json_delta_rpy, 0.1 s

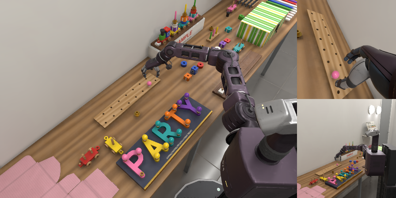R 390 -574 114, 1 1 -100, 100 -6 1, 53, tips 12 7 105, 20 72 105, 5 72 105, -8 34 55, -18 33 50. Base. Camera 370 271 994, 3 -61 -79, -100 -4 -1

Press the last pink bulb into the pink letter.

{"arm": {"position": {"x": 1.4, "y": -1.4, "z": -7.5}, "rotation": {"roll": -0.1, "pitch": 0.4, "yaw": -0.1}}}
